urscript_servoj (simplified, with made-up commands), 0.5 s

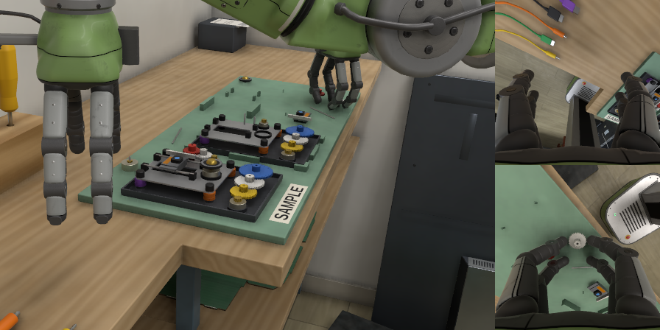R joints 24 -32 60 81 126 140 -41, 376 -330 30, 0 0 -100, -79 61 0, 29, tips 18 -22 147, 18 22 147, -18 22 146, -18 -22 147. L joints 30 -18 85 48 114 155 -155, 434 403 143, 0 0 -100, 51 -86 0, 126, tips 18 74 147, 18 -74 147, -18 -74 147, -18 74 147. Torso joints 743. Base. Camera 120 814 374, 32 -86 -40, -92 -38 6
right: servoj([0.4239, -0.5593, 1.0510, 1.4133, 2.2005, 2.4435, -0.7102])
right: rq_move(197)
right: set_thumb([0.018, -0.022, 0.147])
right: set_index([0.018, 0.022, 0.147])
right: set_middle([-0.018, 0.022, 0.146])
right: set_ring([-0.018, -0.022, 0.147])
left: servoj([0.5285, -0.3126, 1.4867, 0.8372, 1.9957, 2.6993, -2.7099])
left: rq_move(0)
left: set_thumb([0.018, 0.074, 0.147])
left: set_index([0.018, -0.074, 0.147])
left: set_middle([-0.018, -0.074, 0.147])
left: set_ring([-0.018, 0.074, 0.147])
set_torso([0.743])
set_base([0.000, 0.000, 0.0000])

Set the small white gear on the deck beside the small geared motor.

right: rq_move(243)
right: set_thumb([0.018, -0.016, 0.146])
right: set_index([0.018, 0.015, 0.146])
right: set_middle([-0.018, 0.016, 0.145])
right: set_ring([-0.018, -0.015, 0.146])
set_base([0.000, 0.000, 0.0001])
